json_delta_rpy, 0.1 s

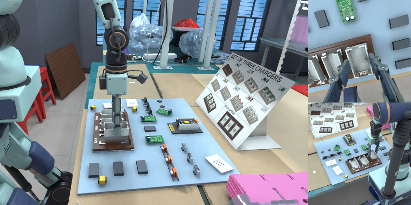R 355 -24 88, 1 0 -100, -2 -100 0, 49. Base. Camera 290 -722 489, 24 88 -41, 97 -23 8

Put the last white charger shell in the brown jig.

{"arm": {"position": {"x": -2.4, "y": 0.5, "z": -4.8}, "grip": 0.32}}
